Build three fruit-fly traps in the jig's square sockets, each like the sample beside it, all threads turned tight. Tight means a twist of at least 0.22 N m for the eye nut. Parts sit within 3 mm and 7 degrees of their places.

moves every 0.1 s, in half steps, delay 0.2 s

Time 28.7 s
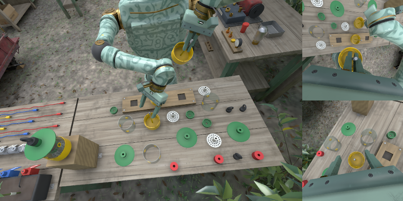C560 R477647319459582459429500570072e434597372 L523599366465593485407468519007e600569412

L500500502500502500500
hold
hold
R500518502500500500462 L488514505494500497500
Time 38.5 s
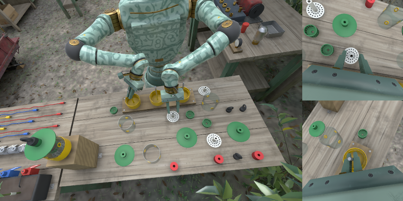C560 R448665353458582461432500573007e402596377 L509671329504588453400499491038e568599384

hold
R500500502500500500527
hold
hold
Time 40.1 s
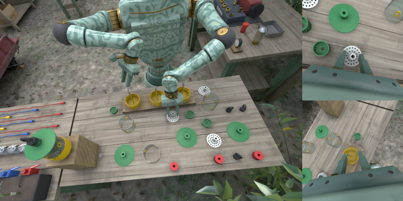C560 R447645363462585465432500573034e398578383 L509683330504588453400499491038e566605383

R498576520504500494500e499558486
R501558510504500496500e495546490 L500488500
R501540506e501534492 L500468502500502500496
R502520504 L500444504500508500500
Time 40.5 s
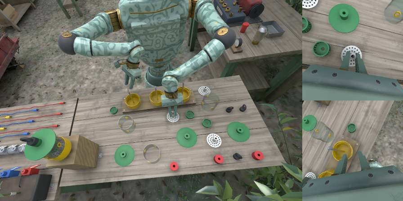C560 R447661369465588468432500573034e397589380 L509683330504588453400499491017e566605383

R500508502500500498500 L499424510500516500500
R500500502 L498412518500522500500
L502412528500524500500
L503414538500524500500
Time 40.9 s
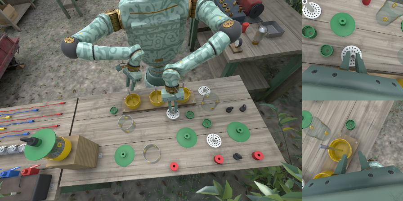C560 R447666369466589469432500573034e397594379 L508667332499588453400499502017e572596385

L504420551502522500500
L505428561502522500500
L506436571500524500500
L507446579500524498500
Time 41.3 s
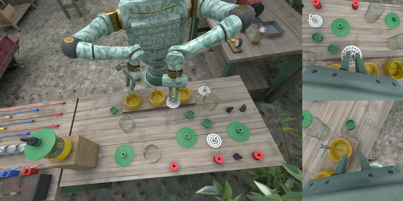C560 R447665369466589469432500573034e397594379 L509652340491588453401499517017e578588389

L507452585500524498500e541462536
L505464579502522500500e533468533
L504474567502518500500e528480526
R500500500 L504484551502512500500
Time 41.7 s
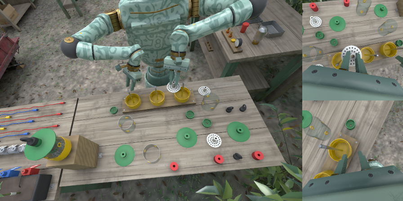C560 R447665369466589469432500573034e397594379 L511641357484588455406500534017e587580396

L503492532502508500500
L501498516
L499502508500502500500
hold
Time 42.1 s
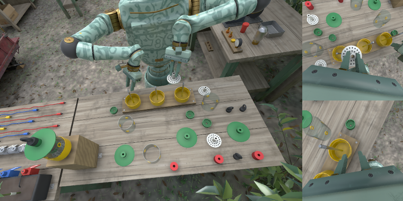C560 R447665369466589469432500573034e397594379 L511638366480588457409500542017e592577400

hold
L502500500
hold
hold
L521500490
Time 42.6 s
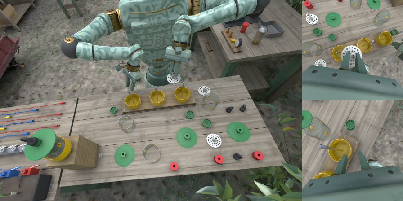C560 R447665369466589469432500573034e397594379 L511639366480588457409500542017e593577400

L546502480
L560504475
L558506475
L535506485
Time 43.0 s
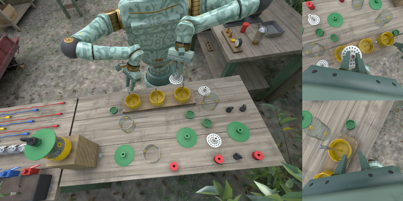C560 R447665369466589469432500573034e397594379 L516639364480588457409500542017e597579403

L512506495
L500508500
L500510502
L500512502
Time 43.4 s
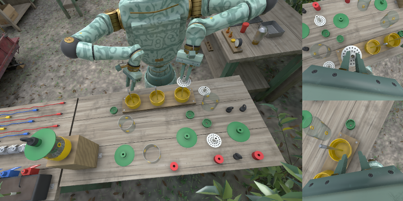C560 R447665369466589469432500573034e397594379 L524641360480588457409500542017e603583407

L500516502
L498526502
L498538502
L500554500
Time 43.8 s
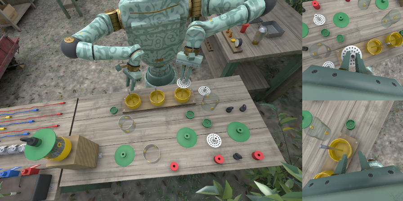C560 R447665369466589469432500573034e397594379 L524644361480588457409500542017e603586405

L502568500
L500574500
L500572502
L500572502
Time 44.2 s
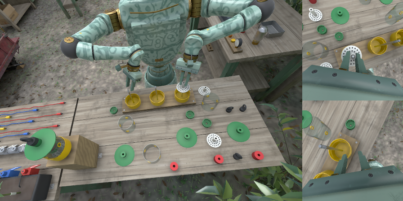C560 R447665369466589469432500573034e397594379 L524657360480588457409500542017e603594403

L500570502
L500556502
L500538502
L500522500
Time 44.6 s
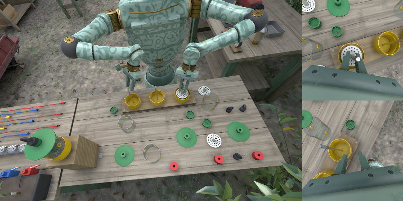C560 R447665369466589469432500573034e397594379 L524672360480588457409500542017e602604401

L500510502e498500498
L500502502
hold
hold
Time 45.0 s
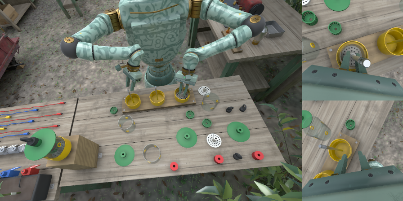C560 R447665369466589469432500573034e397594379 L524676360480588457409500542017e601606400

L500500500500500500521
hold
hold
hold
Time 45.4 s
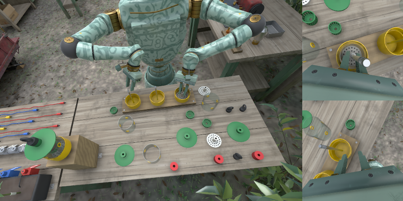C560 R447665369466589469432500573034e397594379 L524676360480588457409500542034e601605400

R508498503500496500500 L500486502
R522498506500490502500 L500466502
R537498509498482502500 L500444500
R551498510498474502500 L502424500
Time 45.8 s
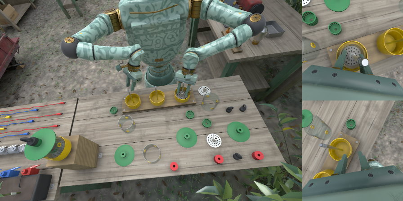C560 R448665370466589468430500572034e397594379 L524675360480588457409500542038e601605400

R563498513498468502504 L500408500
R573498516498466502500 L500394500500498500500
R579498517496464502500 L507394487498494500500
R579498515496462502500e565516486 L519404466496488502500
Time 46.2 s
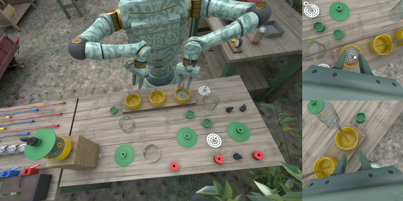C560 R460665372472587460418499557038e407594376 L524658360480588457409500542038e603595402

R579498513496460502500e557522487 L531432438494484501500
R581498511496462500500e557522491 L543468415494482501500
R581498511496462500500e553522492 L551498402494482503500
R582498509496462500500e551526496 L553516398492482503500
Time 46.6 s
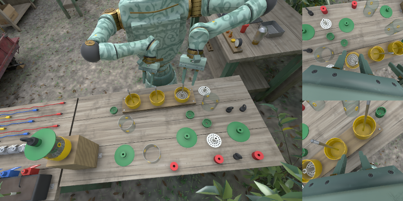C560 R476665375483586452405499531038e421596372 L529641351483586452406500534038e603585406

R582498509496462500500e546532498 L553524400492480501500
R582498507496462500500 L551526400492480499500
R582498505496462500500 L551528400490482501500
R582498503496462498500 L553528402490482501500
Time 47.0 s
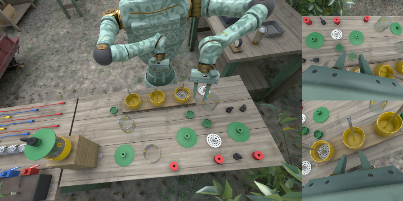C560 R494665377497584446400499504038e433601371 L540643329488584447402499520038e603590404

R582498501496462498500 L552532404490482499500
R580498499496462498500e524552506 L548540406492482499500e465530469
R581500497496460498500 L546556414492482499500e461536469
R583498493496460498500 L541574425490480499500
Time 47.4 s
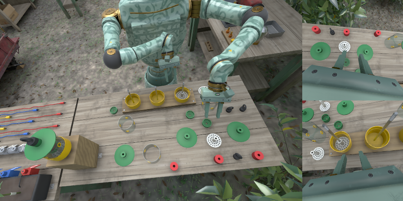C560 R512664378513583446403499477038e441609372 L551650308495581441400499507038e598596398

R583498493496460498500 L529578446490484499500
R583498491496462496500 L517568471492488499500
R581498491496462496500 L507550489494492499500
R581496491496462496500 L502534496496494500500
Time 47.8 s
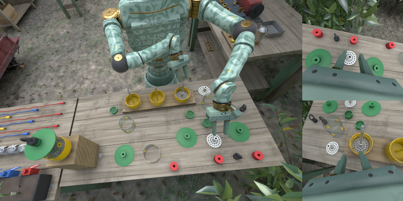C560 R532664376531581451415500447038e448620375 L559666294503577437400499494038e589607391

R581498489496460496500 L500520500
R579498489497460494500 L500510502
R577506487497460494500 L500504502
R573518488496462496500
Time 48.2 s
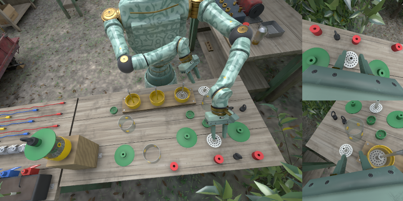C560 R549664374546579460433500425038e454623377 L559671293505576436400499491038e587610391

R559528491498466496500
R535532495498474496500
R516530497498482496500
R504522498498488496500
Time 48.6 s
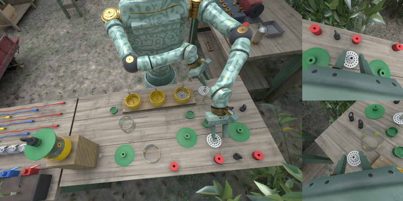C560 R561668372555578470452500412038e459626379 L559671293505576436400499491038e587611391

R500514500500494498500
R498506500
R500504502
hold
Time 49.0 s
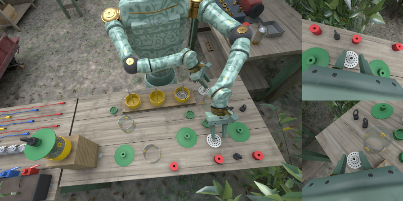C560 R563672372559577473458500409038e458629380 L559671293505576436400499491038e587611391

hold
hold
R500516502
R500534502
R500542502
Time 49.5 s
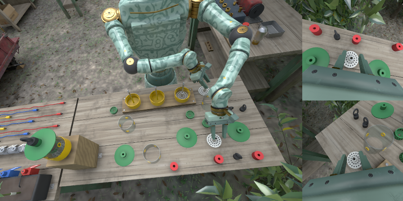C560 R563673372559577473458501409038e458630380 L559671293505576436400499491038e587611391

R500540502500498500500
R500530502
R498518500500500500500
R498510502
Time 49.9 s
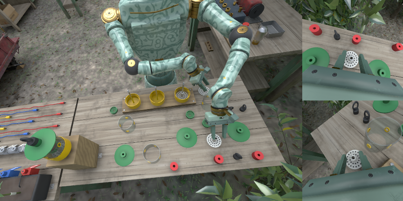C560 R563681372559577474459501409038e458634382 L559671293505576436400499491038e587611391

R500506502
hold
hold
R500498500500500500475
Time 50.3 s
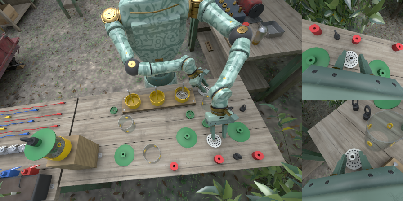C560 R563684372559577474459501409038e458636382 L559671293505576436400499491038e587611391

hold
hold
R498500502
hold
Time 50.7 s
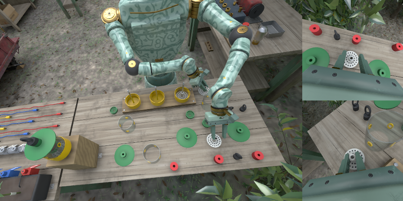C560 R563684372559577474459501409017e458635383 L559671293505576436400499491038e587611391

hold
R500496500
R500478500
R498454502 L500502500
R494432501500502500500 L498516500
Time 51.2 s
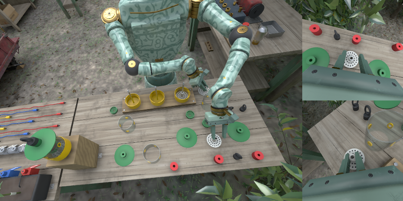C560 R563684372559577474459501409017e458635382 L559671293505576436400499491038e587611391

R490416499500504500500e493462483 L498532500
R480408498500504500500 L500540502
R470404499500504500500 L500538502
R456408498500504500500 L498530502
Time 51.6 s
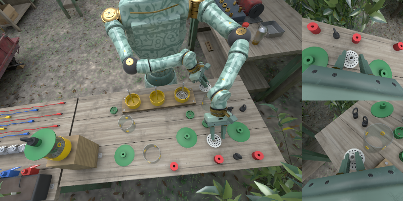C560 R561668372558577473457501410017e456627378 L559676293505576436400499491038e586614390

R442414497500504502500 L498518500
R428424496500504502500 L500510502
R418434497500504500500 L500504502500500500476
R410448496502504500500
